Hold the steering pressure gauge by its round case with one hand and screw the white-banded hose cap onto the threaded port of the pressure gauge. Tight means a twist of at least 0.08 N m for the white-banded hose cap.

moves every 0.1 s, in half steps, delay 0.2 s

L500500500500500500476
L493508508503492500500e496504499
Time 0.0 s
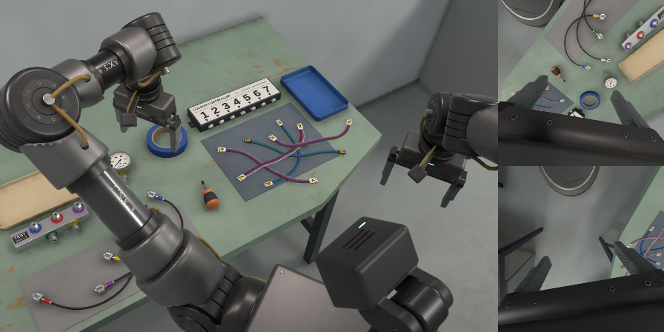C552 R594709397500600500409500540110e619620334 L461714428500600500409500541110e436636371

L484522518507480498500e491508498
L467546538511468496500e479526506
L451568556515458495500e464548519
L441586571517456496500
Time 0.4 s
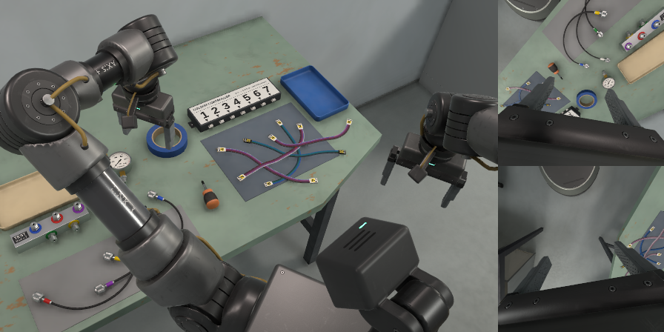C552 R594709397500600500409500540110e619620334 L459716431501600503406500533086e435637371

L438594574517456499500
L438596571516460500500
L442596566516462500500e470582538
L445598563516462500500
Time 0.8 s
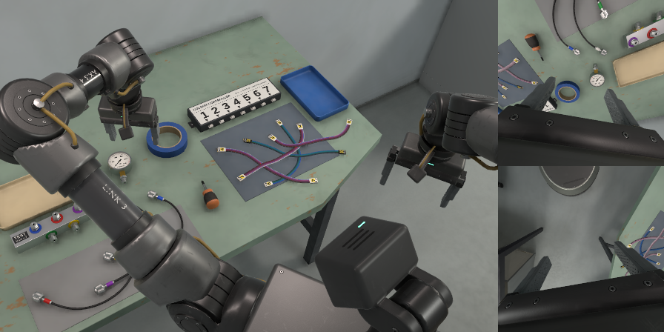C552 R593709397500600500409500540110e619620334 L447735446500599514400500501086e427651379

L447602560514464502500
L450608557514468505500
L455612551512470505500
R503500500 L469598539510478504500
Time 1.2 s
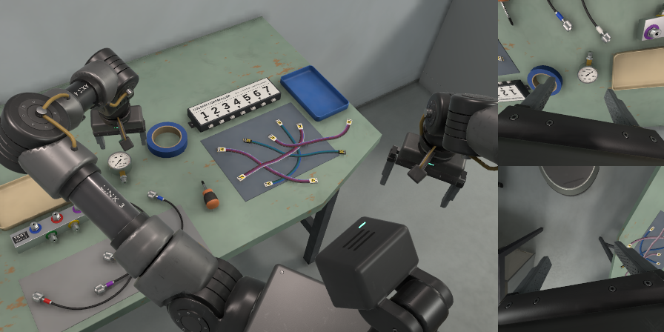C552 R593709397500600500409500540110e619620334 L437753457496598522402500480086e424662384

L480576523
L492548509
L497520503503500500500
hold
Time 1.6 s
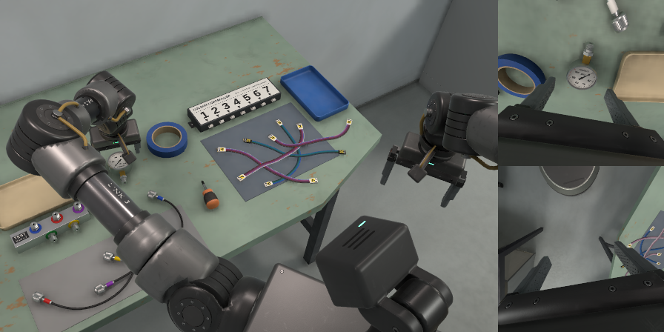C552 R594709397500600500409500540110e619620334 L431771463491596525405500468086e425674392

hold
hold
L501502498
L502508501
L502516501
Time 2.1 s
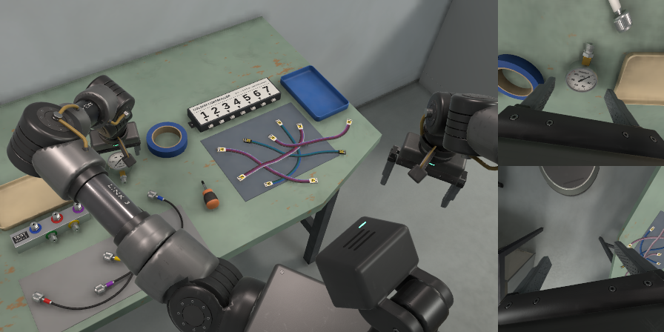C552 R594709397500600500409500540110e619620334 L431772463491596526405500468086e425675392

L500526503
L499534504
L498536506
L498536506
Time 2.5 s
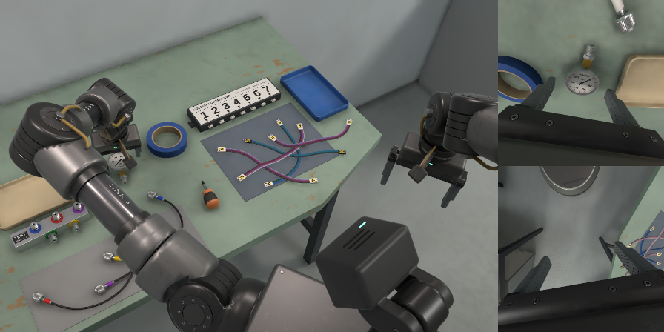C552 R594709397500600500409500540110e619620334 L431775464491596526405500468086e425677393

L500528503
L500520503
hold
hold
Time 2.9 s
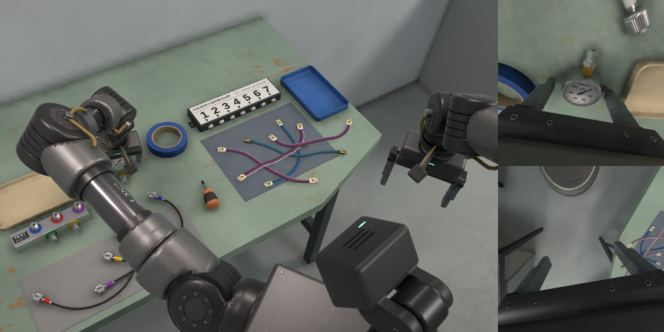C552 R594709397500600500409500540110e619620334 L431782465491596526405500468086e427680396

hold
L501500498500498500460
L501500498500498500460
L500500500500500500460
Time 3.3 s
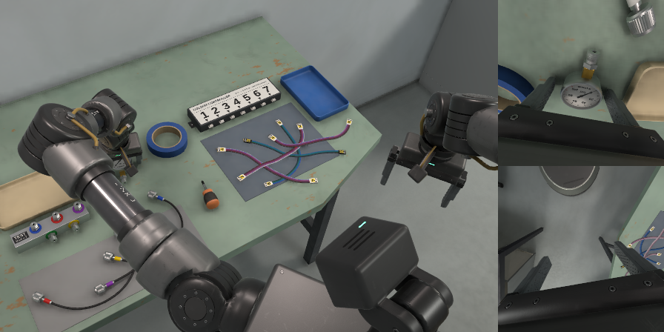C552 R594709397500600500409500540110e619620334 L431783465491596526405500468086e427680397

L500500500500502500460
L500500500500500500460
L500500500500500500490
L500500500500500500490
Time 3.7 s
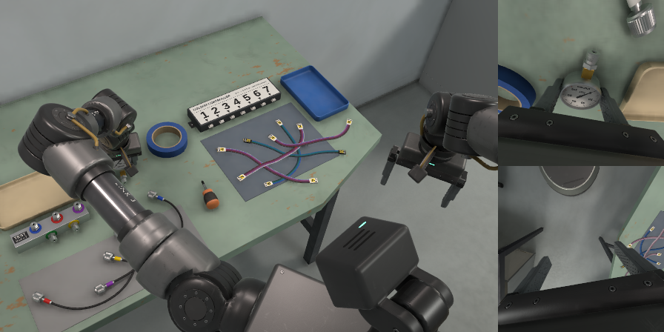C552 R594709397500600500409500540110e619620334 L431783465491596526406500467062e427680397

L500500500500500500490
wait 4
L511476494500502500500
L527452487500508500500
L558434476500526500500
L584434462499546502500e488458468
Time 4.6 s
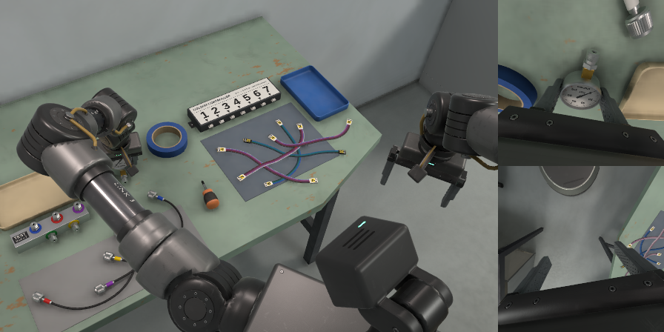C552 R594709397500600500409500540110e619620334 L433780464492596526405500469062e426679395

L602446453499560502500e493464475
L606460452498564499500e497470482
R500500500 L606474452498564499500e501478490
L607478450498566499500e508474497
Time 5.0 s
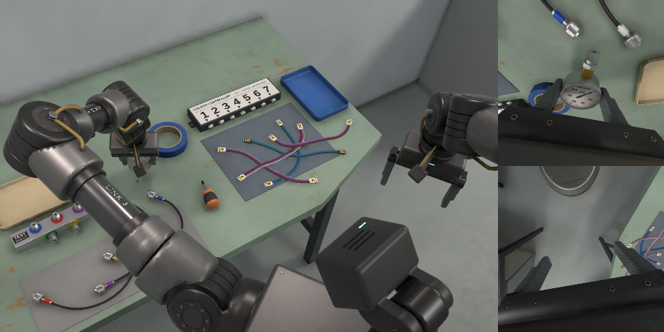C552 R594709397500600500409500540110e619620334 L451769456501596528400500504062e424672390

L608484449500566500500
L608488449498566499500
L610496450498566499500
L609500451498566499500
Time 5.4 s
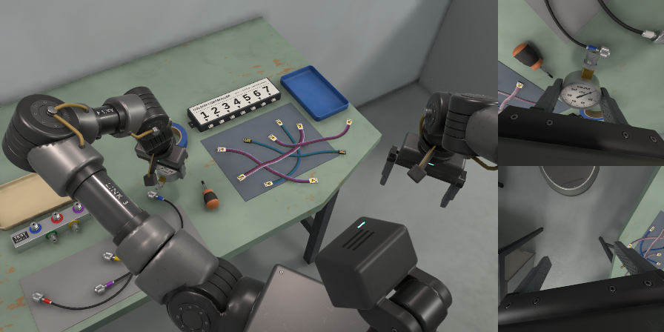C552 R594709397500600500409500540110e619620334 L469766447511596525409500541062e425668390

L607506450500566500500
L607510450500566497500
L604520450500566497500
L603528452498566499500
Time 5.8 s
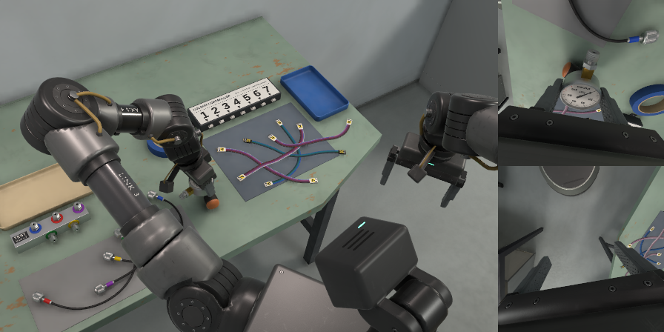C552 R594709397500600500409500540110e619620334 L490767438520596518435500576062e432664396

L599546453500564500500
L591558457498558499500
L562556469498540499500
L534544482
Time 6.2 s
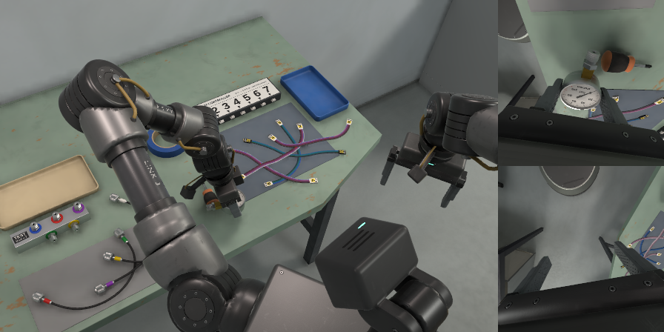C552 R594709397500600500409500540110e619620334 L511776428526596506478500597062e450665410

L512530495501506498500
L505520497501502498518
L504508498
hold
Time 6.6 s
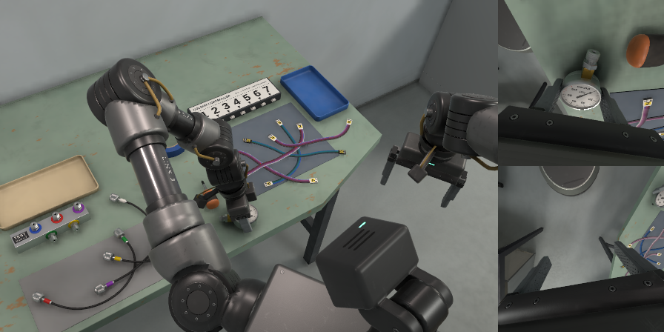C552 R594709397500600500409500540110e619620334 L515783425527596503486501599062e455669414

hold
hold
hold
L490476496
L478452492
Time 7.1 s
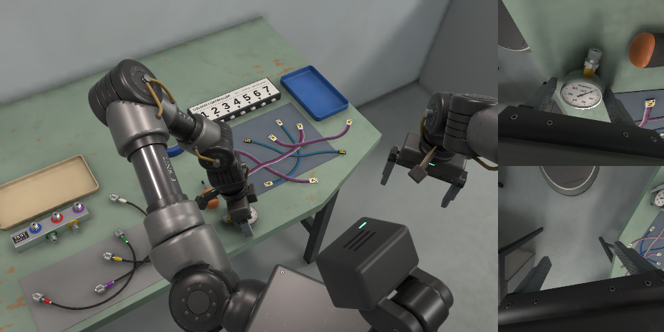C552 R594709397500600500409500540110e619620334 L516783425527596503486500599080e456670415

L449432482500504500500
L421432471500508500460
L401444464500512497500
L391460461500516497500
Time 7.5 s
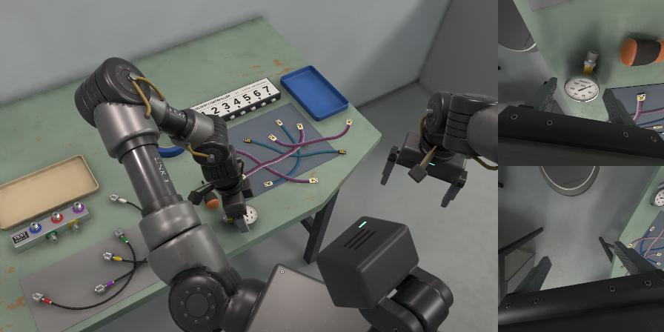C552 R594709397500600500409500540110e619620334 L509774423527596503488500599080e443664405

L394474461500518497500e392526393
L404482461500518497500e430496404
L401486459498518496500e455468408
L391490458498518499500e470454410
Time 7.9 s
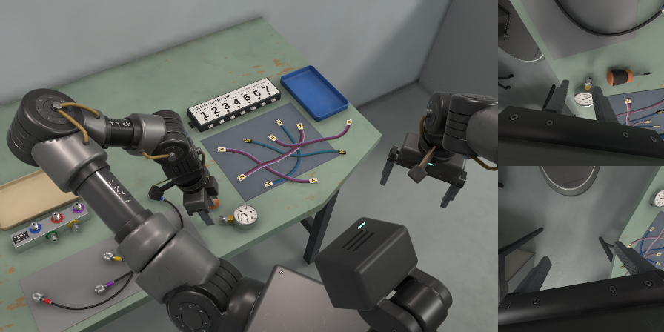C552 R593709397500600500409500540110e619620334 L489766416531595501498500600040e422667384

L384494457500520497500e479454415
L379500456500520497500e489454427
L379504456498520496500
L381510457498520496500
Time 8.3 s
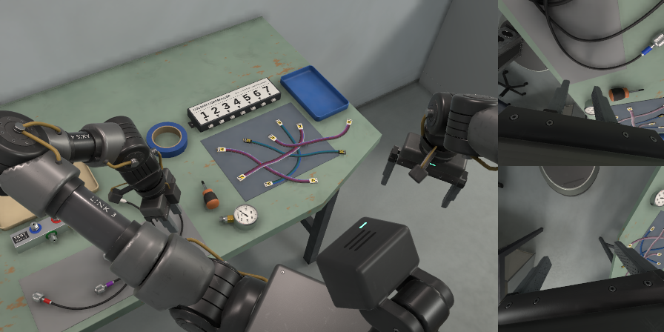C552 R594709397500600500409500540110e619620334 L471764409532595497510500600040e418660371

L384516457498522496500
L385524458498522496500
L404530464498518499500
L433536473498512499500
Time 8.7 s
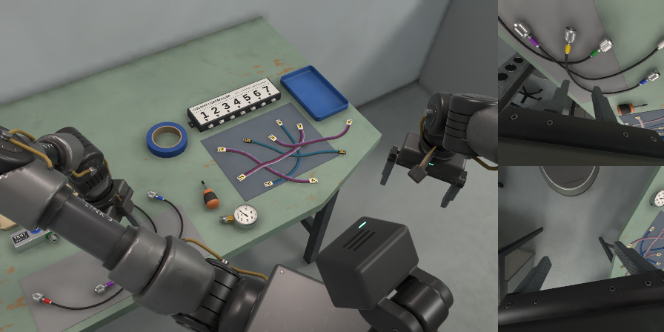C552 R594709397500600500409500540110e619620334 L445766399535593491525500597040e417654361

L466530487
L487516494
hold
hold
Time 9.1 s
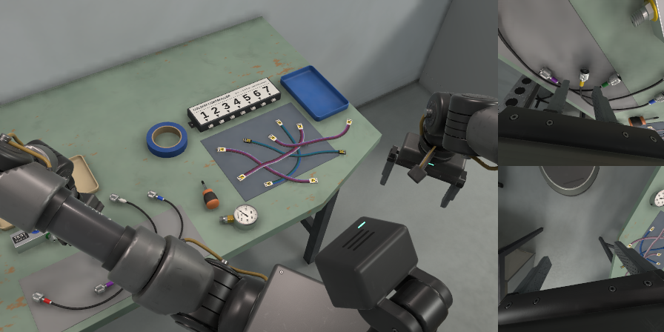C552 R594709397500600500409500540110e619620334 L433773395536592487532500595040e415657362

hold
hold
L502500501
L507506504502494501500
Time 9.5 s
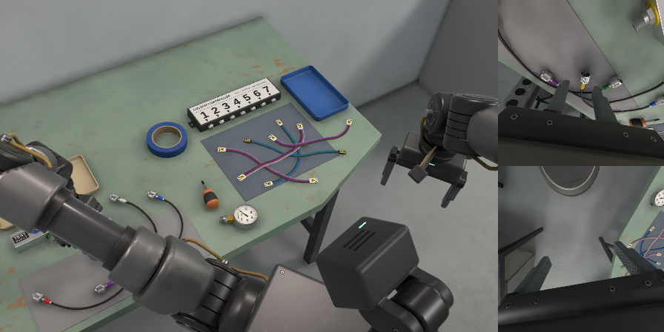C552 R594709397500600500409500540110e619620334 L432773395536593487532500595040e415657362

L513516506502490501500
L514534505500490500500
L511544502
L507542501500498500500
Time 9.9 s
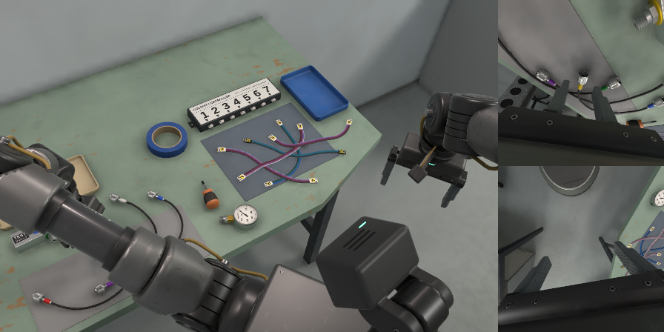C552 R594709397500600500409500540110e619620334 L434775395536593489528500596040e415658362

L506530500
L504516498
hold
hold
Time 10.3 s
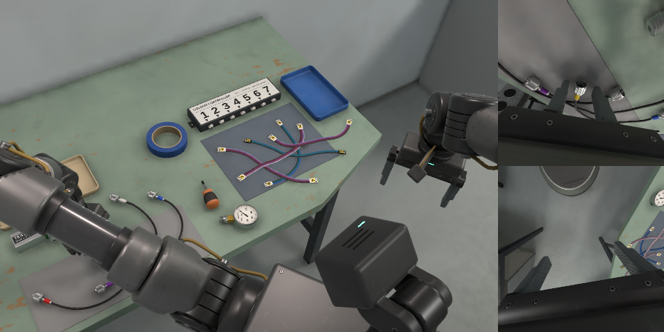C552 R594709397500600500409500540110e619620334 L436782396536593490527500596040e413665364

L498498499500500500460
hold
L500500500
hold
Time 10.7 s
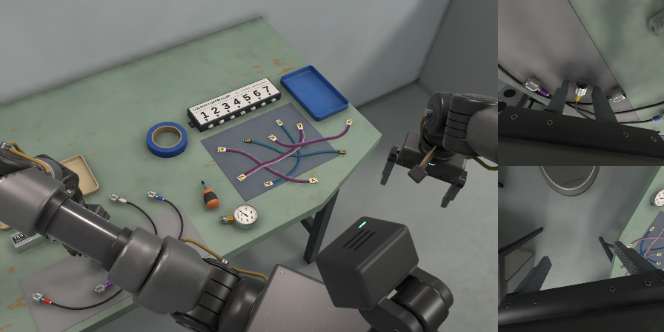C552 R594709397500600500409500540110e619620334 L435782395536593490527500596030e413665364

hold
hold
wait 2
L508488497500494500500
L518476495500486500500
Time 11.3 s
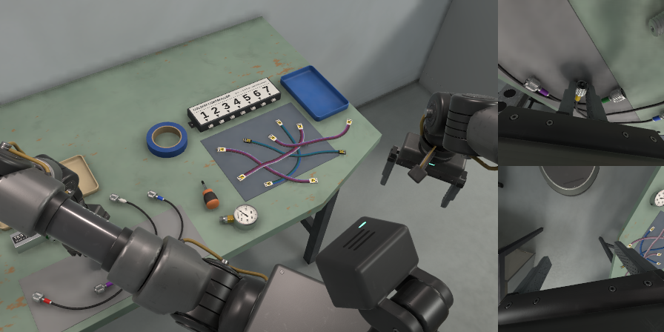C552 R594709397500600500409500540110e619620334 L436782396536593490527500596019e413665364

L533468489502480501500
L550468482501476498500
L560474480501474498500
L562482480500472500500
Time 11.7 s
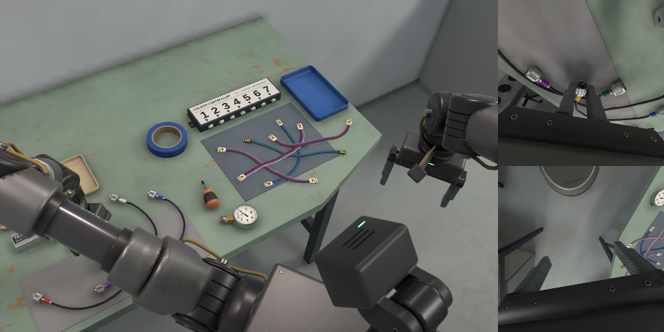C552 R594709397500600500409500540110e619620334 L439779395536593493519500598019e413661361

L564492479500472500500
L564502479498472499500
L558516482498472499500
L550530482500474500500
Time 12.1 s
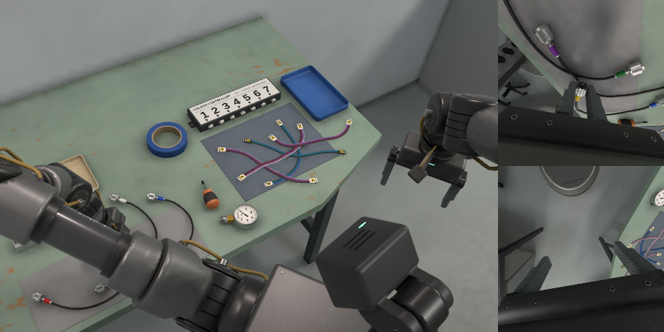C552 R594709397500600500409500540110e619620334 L451775390537593500500500600019e413658356

L533534489501480498500
L517530493500488500510
L504518498
L501508498
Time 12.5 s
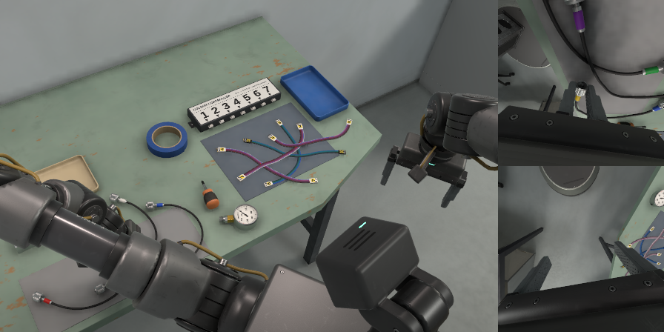C552 R594709397500600500409500540110e619620334 L461780387537593506483500599019e411663357

hold
hold
hold
hold
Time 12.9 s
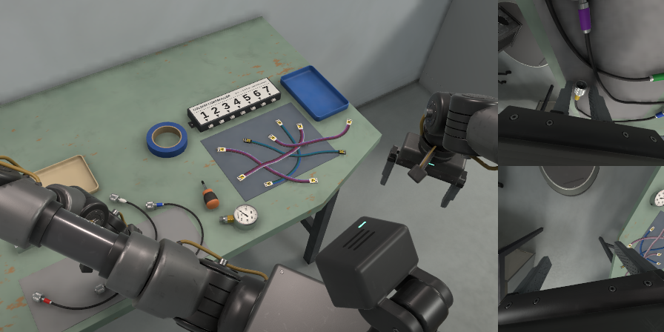C552 R594709397500600500409500540110e619620334 L461782387536593507481500598029e411665358

R489504488495512503476 L497482503
R477508475486528507500 L494462510
R456520465477544514500 L488446526499504507500
R437530466474554520500 L479444543498508514513
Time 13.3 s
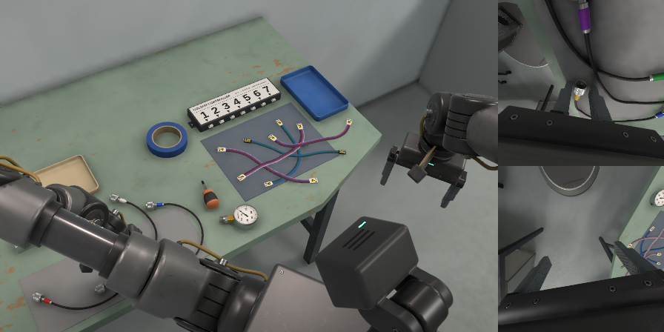C552 R592710396499600498411500545110e620621335 L461780387537593507481500598029e411662357

R417542473473560525500 L470452559496512526500
R405546484475562526500 L466464566497516534500
R395550496478562528500 L465476568497518540500
R389552509481560531500 L463482566496520541500e535494578
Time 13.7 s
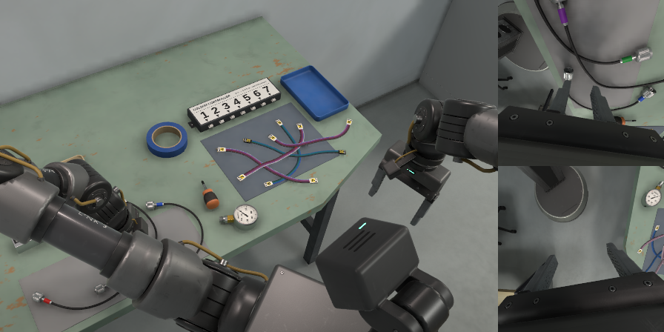C552 R581715390485598486429499571086e627627342 L457771394528596504486500599042e414656358

R387556526485560535500 L463488563499518541500e541496584
R385560541488562538500 L466492563500520543500e547496586
R390564556493562536500 L466496563501520541500e551498584
R394568567495562536500 L467500562501520541500e560496587
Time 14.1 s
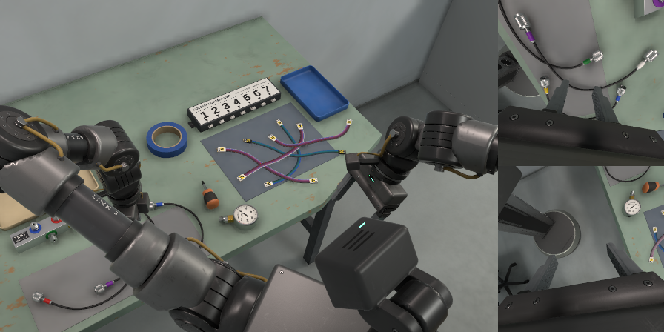C552 R557727392456589486469500595086e636649360 L449767409498600500500500600042e423654376

R400570578501560535500 L466502560504518541500e567496585
R410576586505558536500 L467504559507520541500e574498583
R421582590508556533500 L470508559507520541500
R432588590509552529500 L471510557510520540500
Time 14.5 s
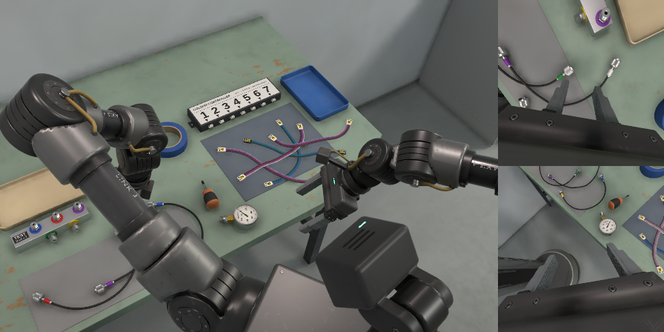C552 R537740406435576506509501600086e634672370 L442767421471596504513500599042e436654392

R440602569509536521500 L472516553510520540500
R448610545506520511500 L472520547510518538500
R460598521505508504500 L480522535509514529500
R478572510504504501500 L489522522507510517500e526540534
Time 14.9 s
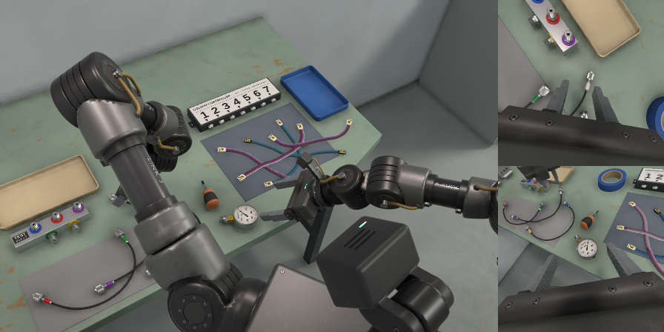C552 R525755420428564528537501593086e629690375 L437769431450585513525500597042e448656404

R492540501 L496514507503504508500
R497516497
L500498500
hold
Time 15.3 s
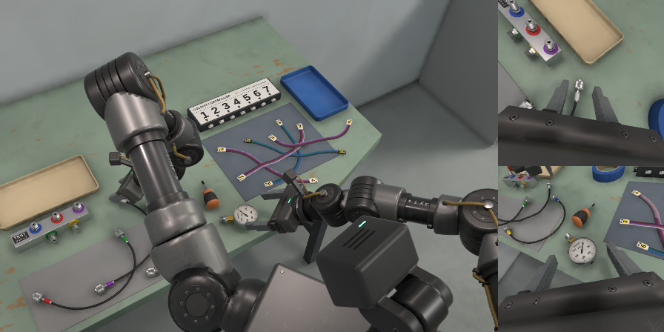C552 R520771423428562531540500592086e623704376 L434774436439577520532500595042e456663412

hold
R497508503 L498506499501504498500
R493518505 L497514500
R486528507 L493522502500504500500
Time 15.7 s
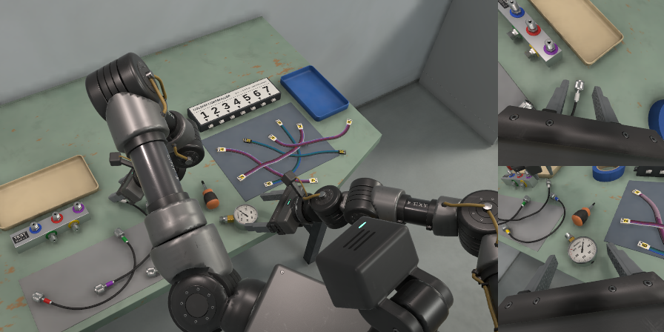C552 R520771423428562532540500592086e623704376 L434773436439576521532500595042e456664413

R482534508 L490528505
R478536510 L489530504
R479536509 L489530504
R483528507 L490524502
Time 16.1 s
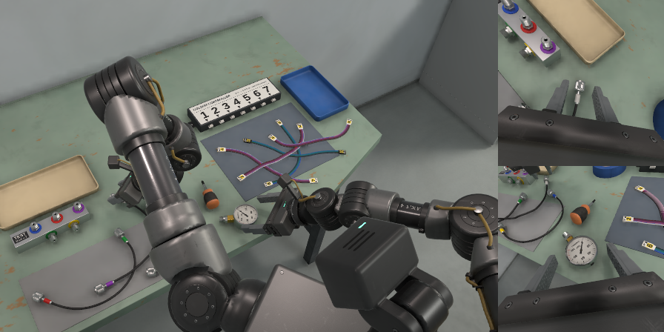C552 R517777424428562532540500592086e618709376 L433778437440576522534500594042e455668414

R489522504 L493516502
R495510503 L497508500
hold
hold
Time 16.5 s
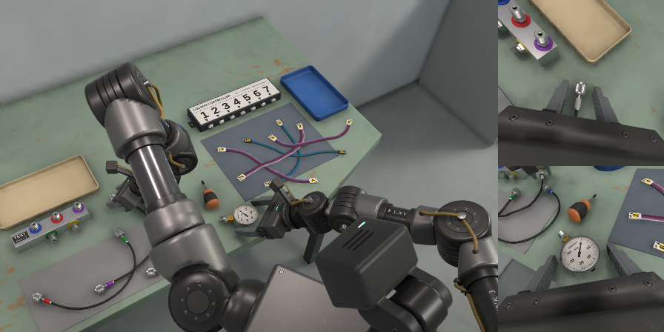C552 R514782426428562532540500592086e614713375 L431782438440577522534500594042e454671415

R500500497500500500460 L500498500500500500460
R500500500500500500460 L500500500500500500460
R500500500500500500460 L500500500500500500460
R500500500500500500460 L501500498500500500461
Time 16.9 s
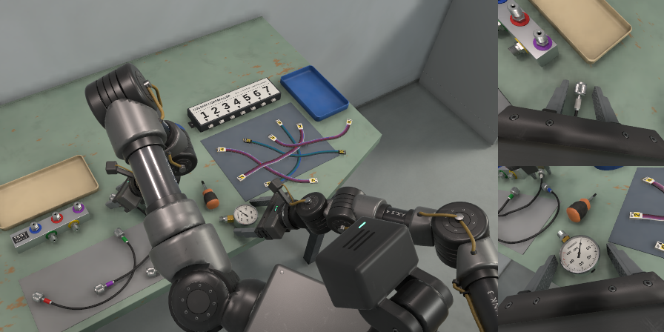C552 R514782426428562532540500592078e614713375 L431783438440577522534500594042e454671415

R501500498500500500490
R501500498500500500490
R500500500500500500490
hold
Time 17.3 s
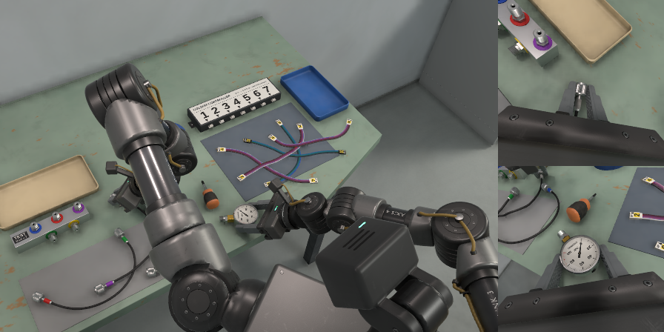C552 R514782426428562532540500592062e614713375 L431783438440577522534500594019e454671415

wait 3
R500496500 L500496500
R500486500e503490500 L500486500e497486497
R500472500e503476500 L500472500e497472497
R501456498e503462500 L500458500e497458497
R500444497e504450501 L500446497e498448496
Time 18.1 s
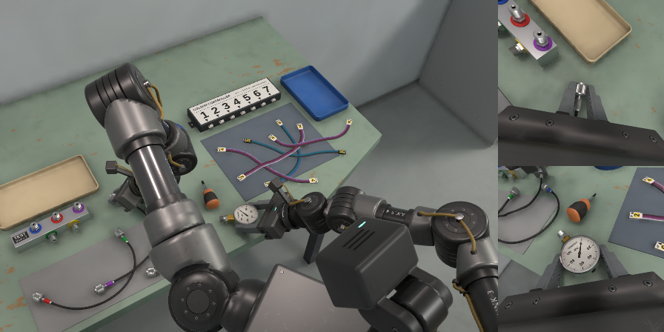C552 R514782426428562532540500592062e614713375 L431782438440577522534500594019e454670414

R501448498e503454500 L500450497e497452497
R501452498e500454500 L501452498e498454499
R500456500e500456500 L502456501e502456501
R500458500e500458500 L502458501e502456501
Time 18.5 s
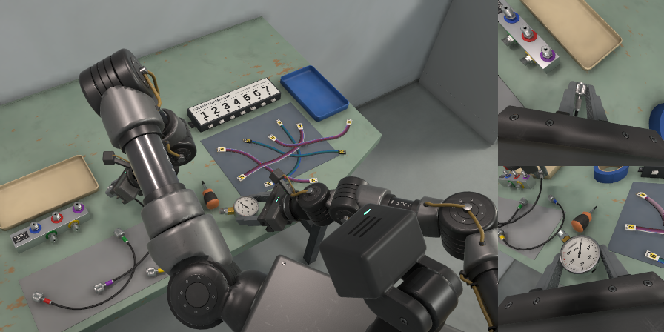C552 R514771426428562532540500592062e614702376 L431772437440577522534500594019e453659414

R500454500e500456500 L500454500e500454500
R501452498e503454500 L500454497e498454499
R501454498e500456500 L500456497e500456500
R501456498e501458498 L501458498e500458500
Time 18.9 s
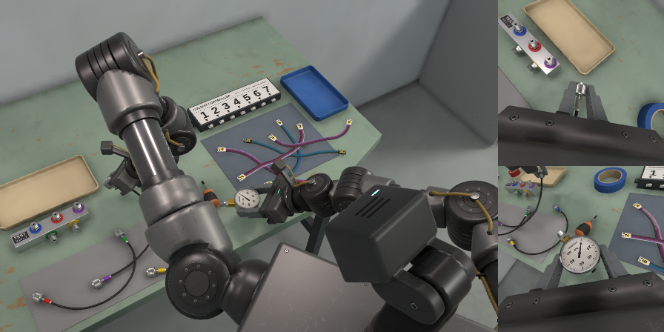C552 R514764426428562532540500592062e614695376 L431764438440577522534500594019e453653414

R500456500e500458500 L502456501e500456500
R500456500e500458500 L500456500e500456500
R501456498e500456500 L500456500e500456500
R501460498e500460500 L501462498e500460503
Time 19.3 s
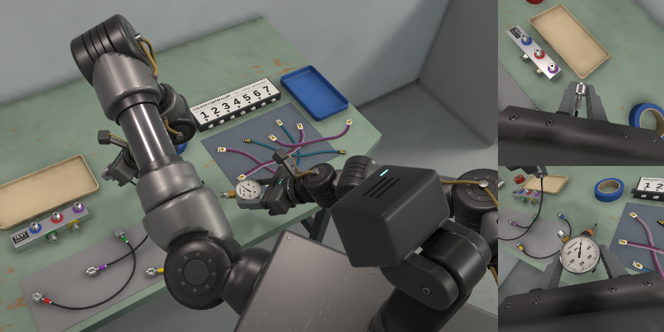C552 R514754426428562532540500592062e614685376 L431754438440577522534500594019e453642414

R501472498e498470499 L501472498e503470505
R500486500 Le502484504
L500496500
hold
